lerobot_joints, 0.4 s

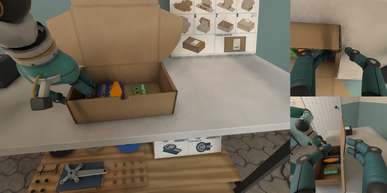R joints 69 39 -31 46 132 -84 12, 601 -113 1050, -3 98 -21, 100 1 -9, 33, tips 0 -25 145, 12 25 146, -12 26 146. L joints 65 46 -68 111 47 -83 -12, 472 120 830, 37 1 -93, -1 100 1, 28, tips 0 23 145, 12 -22 146, -12 -22 146. Torso joints 480. Base. Head -8 39. Camera 193 -12 1046, 77 -11 -63, -14 -99 0
{"right_j1.pos": 68.6, "right_j2.pos": 39.1, "right_j3.pos": -31.4, "right_j4.pos": 45.5, "right_j5.pos": 131.8, "right_j6.pos": -83.7, "right_j7.pos": 12.4, "right_grip.pos": 26, "right_thumb_x.pos": 0.0, "right_thumb_y.pos": -25.1, "right_thumb_z.pos": 145.4, "right_index_x.pos": 11.5, "right_index_y.pos": 24.9, "right_index_z.pos": 146.5, "right_middle_x.pos": -11.5, "right_middle_y.pos": 25.6, "right_middle_z.pos": 146.3, "left_j1.pos": 64.9, "left_j2.pos": 45.9, "left_j3.pos": -67.6, "left_j4.pos": 110.6, "left_j5.pos": 46.7, "left_j6.pos": -83.0, "left_j7.pos": -12.0, "left_grip.pos": 22, "left_thumb_x.pos": 0.0, "left_thumb_y.pos": 23.4, "left_thumb_z.pos": 145.3, "left_index_x.pos": 11.5, "left_index_y.pos": -22.0, "left_index_z.pos": 146.2, "left_middle_x.pos": -11.5, "left_middle_y.pos": -21.9, "left_middle_z.pos": 146.2, "t1.pos": 480.4, "forward.pos": 0.0, "left.pos": 0.0, "turn_left.pos": 0.0, "pan.pos": -8.1, "tilt.pos": 38.9}

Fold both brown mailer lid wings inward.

{"right_j1.pos": 68.8, "right_j2.pos": 37.7, "right_j3.pos": -32.5, "right_j4.pos": 47.5, "right_j5.pos": 131.8, "right_j6.pos": -80.5, "right_j7.pos": 13.5, "right_grip.pos": 3, "right_thumb_x.pos": 0.0, "right_thumb_y.pos": -5.8, "right_thumb_z.pos": 139.4, "right_index_x.pos": 11.5, "right_index_y.pos": 9.9, "right_index_z.pos": 142.5, "right_middle_x.pos": -11.5, "right_middle_y.pos": 10.9, "right_middle_z.pos": 142.3, "left_j1.pos": 64.9, "left_j2.pos": 45.9, "left_j3.pos": -67.6, "left_j4.pos": 110.6, "left_j5.pos": 46.7, "left_j6.pos": -83.0, "left_j7.pos": -12.0, "left_grip.pos": 23, "left_thumb_x.pos": 0.0, "left_thumb_y.pos": 23.6, "left_thumb_z.pos": 146.2, "left_index_x.pos": 11.5, "left_index_y.pos": -22.4, "left_index_z.pos": 146.2, "left_middle_x.pos": -11.5, "left_middle_y.pos": -22.3, "left_middle_z.pos": 146.3, "t1.pos": 480.4, "forward.pos": 0.0, "left.pos": -0.2, "turn_left.pos": 0.0, "pan.pos": -8.1, "tilt.pos": 38.9}
